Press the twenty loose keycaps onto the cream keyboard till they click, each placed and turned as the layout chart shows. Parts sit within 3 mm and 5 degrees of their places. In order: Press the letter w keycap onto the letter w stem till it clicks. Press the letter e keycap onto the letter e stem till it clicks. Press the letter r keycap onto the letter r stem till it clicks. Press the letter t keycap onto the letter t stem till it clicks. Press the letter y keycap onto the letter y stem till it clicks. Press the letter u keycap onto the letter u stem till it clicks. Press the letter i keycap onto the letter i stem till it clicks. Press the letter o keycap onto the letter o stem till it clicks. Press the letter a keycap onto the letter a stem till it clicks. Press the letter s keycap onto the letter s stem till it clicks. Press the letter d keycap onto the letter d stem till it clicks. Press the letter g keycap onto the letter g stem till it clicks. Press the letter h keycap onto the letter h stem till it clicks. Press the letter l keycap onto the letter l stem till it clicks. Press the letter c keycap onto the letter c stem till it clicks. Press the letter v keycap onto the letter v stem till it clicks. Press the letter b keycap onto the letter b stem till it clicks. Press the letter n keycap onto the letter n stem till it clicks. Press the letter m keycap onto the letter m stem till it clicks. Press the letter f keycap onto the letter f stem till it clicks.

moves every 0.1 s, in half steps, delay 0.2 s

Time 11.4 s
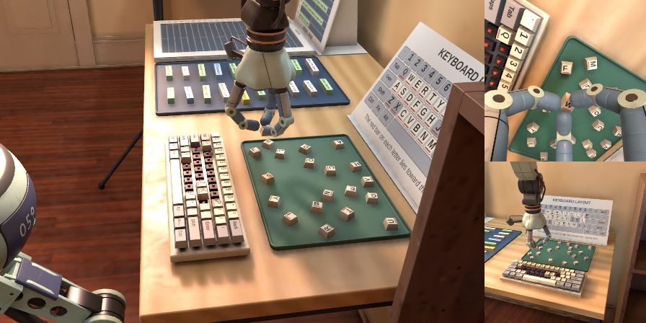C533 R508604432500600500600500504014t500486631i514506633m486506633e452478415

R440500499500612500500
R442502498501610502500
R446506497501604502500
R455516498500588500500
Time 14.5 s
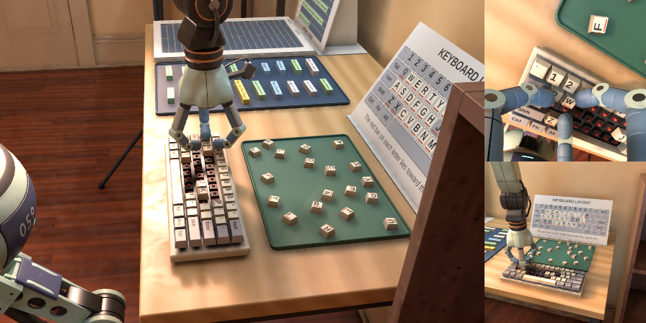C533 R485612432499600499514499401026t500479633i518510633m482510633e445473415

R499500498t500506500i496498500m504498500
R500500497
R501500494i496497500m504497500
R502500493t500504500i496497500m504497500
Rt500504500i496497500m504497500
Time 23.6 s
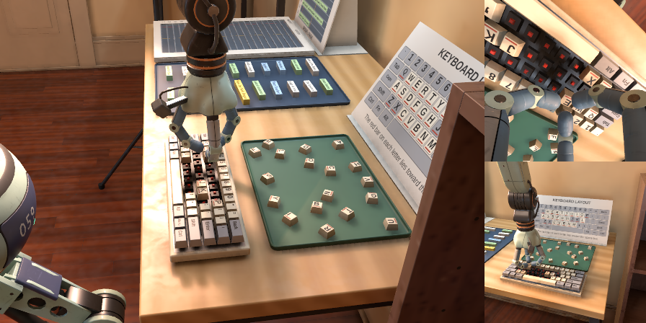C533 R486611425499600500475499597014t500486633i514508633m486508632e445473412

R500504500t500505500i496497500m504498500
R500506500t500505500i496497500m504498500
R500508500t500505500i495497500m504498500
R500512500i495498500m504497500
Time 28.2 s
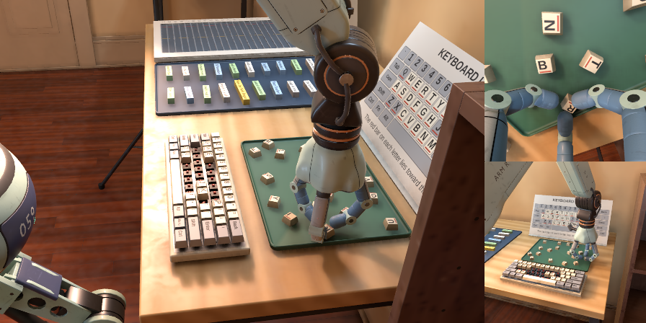C533 R530619386499600500563500422017t500484633i514508633m486508633e469494395

hold
hold
R500494500
R500486500500498500500
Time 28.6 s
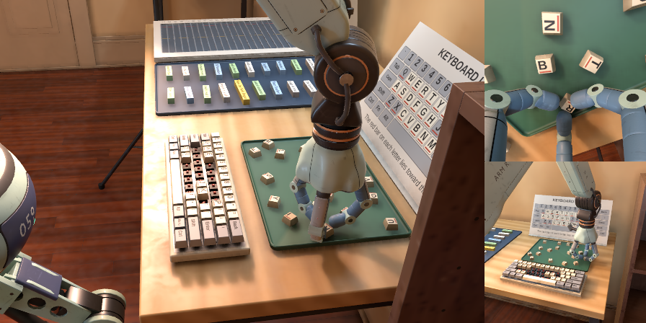C533 R530619386499600500563500422016t500484631i514507632m486507632e469494395

R497468502501494502500
R491452507501484502500
R475448520500458500500
R461456531500430500500
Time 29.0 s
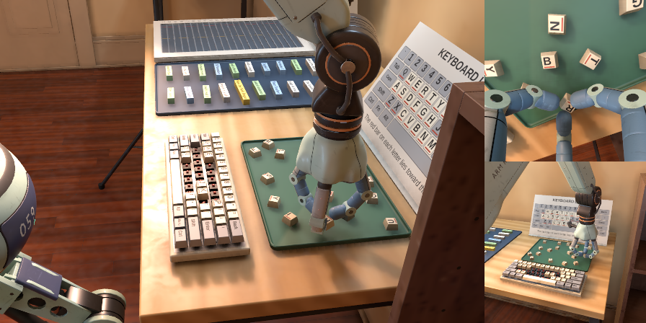C533 R529614387499600501566501425016t500484631i514507632m485507632e467492396

R450470540500410500500
R444484542500400500500
R441492544500396500500
R439496546500394500500
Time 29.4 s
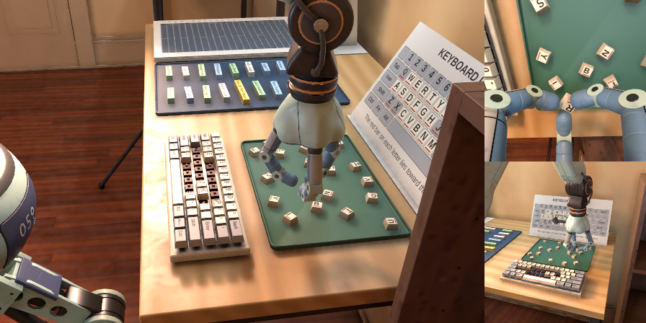C533 R522606393499600500592501461016t500484631i514507632m485507632e459483399

R441500544498396501500
R441500544500396503500
R442500546501396502500
R442500546501394502500
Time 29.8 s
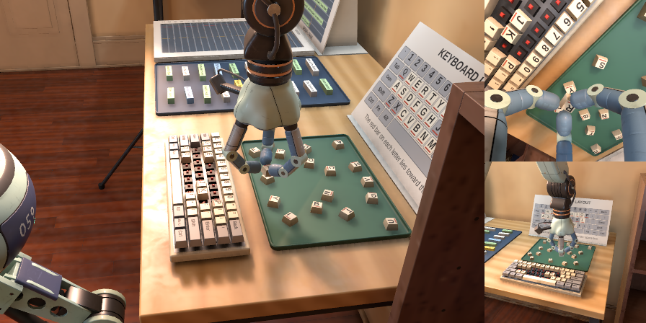C533 R508605403500600499589501546016t500484631i514507632m486507632e451476403

R441502544500396500500
R442506543500400500500
R450514537501412502500
R460524529501428502500
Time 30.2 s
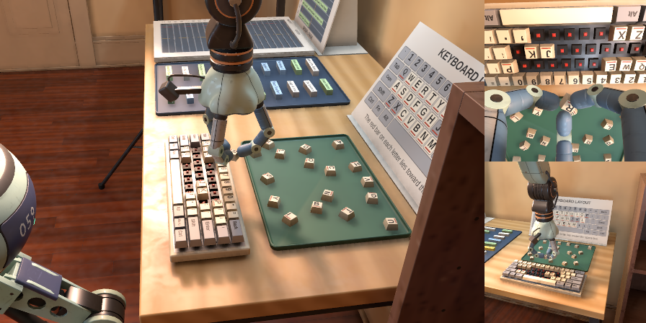C533 R495605413500600500530500596016t500484631i514507632m486507632e444472407

R476526519500454500500
R489526509500480500500
R497522502
R500518500
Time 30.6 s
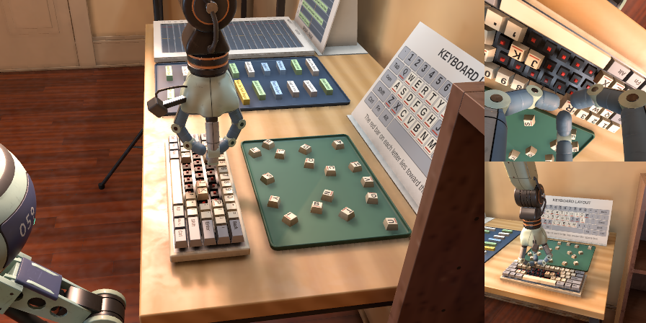C533 R487609419500600500484500599016t500484631i514507632m486507632e443471409

R500510500500500500500
R500504500
hold
hold
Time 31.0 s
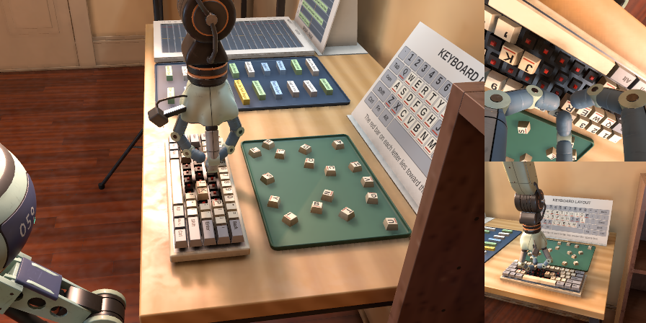C533 R487613419499600500484500599016t500484631i514507632m486507632e446473410

hold
Rt500499501i498500499m502500499
Rt500496501i501502499m499502499
Rt500495502i504504500m496504500
R500496500
R500494500
R500494500t500499500
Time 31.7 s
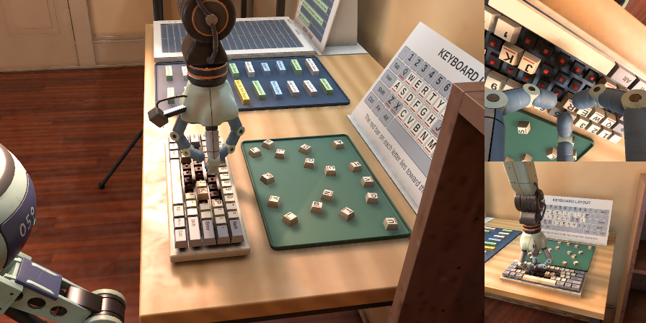C533 R487613419499600500484500599022t500480632i516509632m484509632e446473410

hold
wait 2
R500500503t500505500i496497500m504498500
R499500506
R499500506t500505500i496498500m504498500
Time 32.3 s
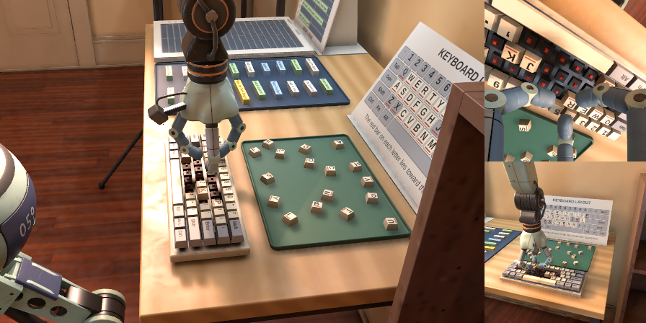C533 R487612419499600500484500599026t500479632i518511633m482511633e445473410

R499500506t500504500i495498500m504497500
R499500506t500504500i496498500m504497500
R498500504t500504500i496497500m504497500
R500502503t500504500i496497500m505498500
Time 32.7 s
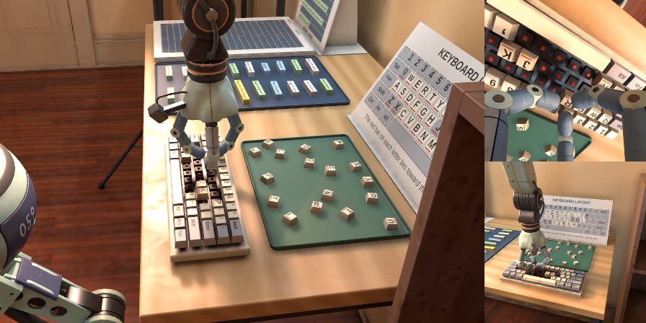C533 R487612420499600500484500599017t500484632i514508633m485509633e445473410

R500504500t500504500i496497500m505498500
R500506500t500504500i495498500m505498500
R500508500t500505500i495498500m505497500
R500512500t500505500i496498500
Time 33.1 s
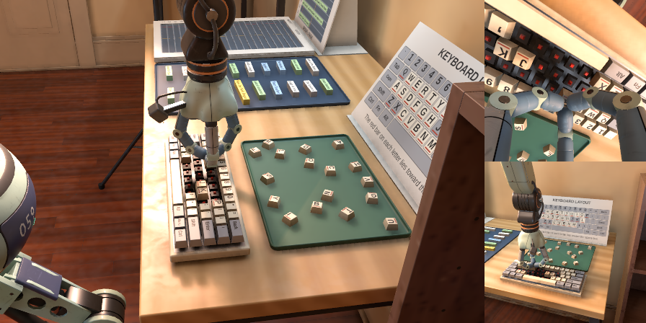C533 R487612421499600500484500599006t500489633i509505633m490506633e446473410

R500516500t500502498i496498497m503498497
R498524501t500505496i492496494m507495494
R498528501t500507495i489494492m510494492
hold
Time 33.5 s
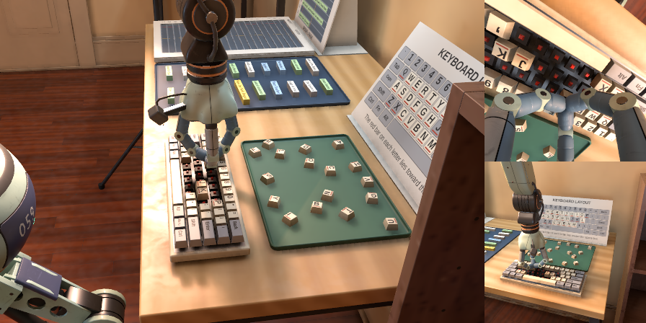C533 R487613421500600500484500599000t500493633i507504633m493504633e446473411

R498520501i491495495m509494495
R498502501
R498488501500500503500
R498486501
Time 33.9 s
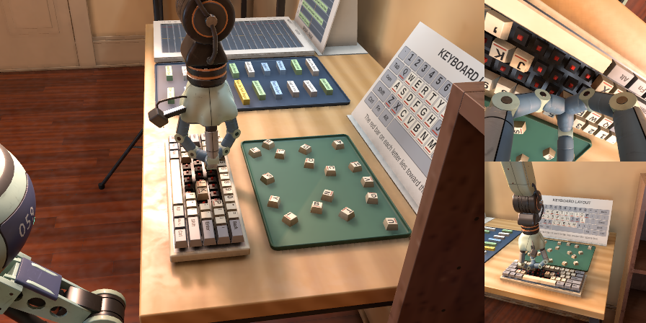C533 R487614421500600500484500599000t500493630i506503630m494504630e447474411

hold
hold
hold
hold
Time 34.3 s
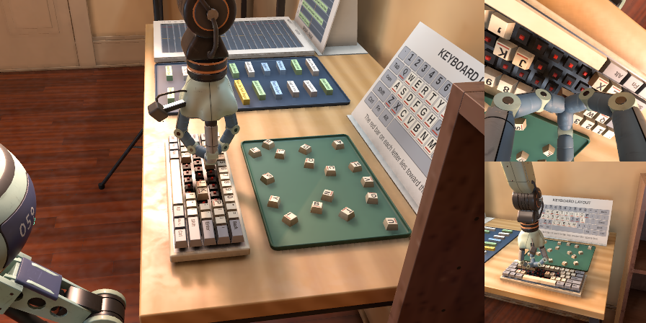C533 R487612421499600500484500599000t500493632i506503632m494503632e445473410

hold
R509480495500504500500t500506496i491496494m508495494
R521460488500512500500t500500498i498500497m502499497
R549462474500528500500t500489500i508506500m491505500
R577476459500544500500t500484502i514509501m486508501
